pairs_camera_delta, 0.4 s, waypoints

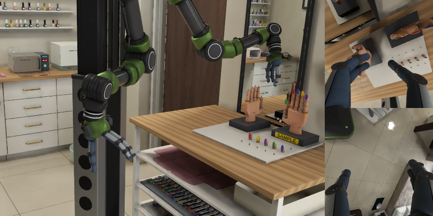R -159 166 1232, 43 90 5, 82 -36 -44, 126, tips 0 -75 146, 12 74 147, -12 74 147. L 538 -131 1916, 2 92 38, 11 38 -92, 41, tips 0 29 145, 12 -28 147, -12 -29 146. Base. Camera 637, 4 -96 -27

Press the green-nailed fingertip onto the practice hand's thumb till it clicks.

R: position x=+0 y=+0 z=+0 | L: position x=+1 y=+121 z=-121 rotation rx=+0.4 ry=+29.6 rz=+9.9 grip=+1 thumb thumb_x=+0 thumb_y=+0 thumb_z=+0 index index_x=+0 index_y=+0 index_z=+0 middle middle_x=+0 middle_y=-1 middle_z=+0 | base forward=+0 left=+0 turn_left=+0.0
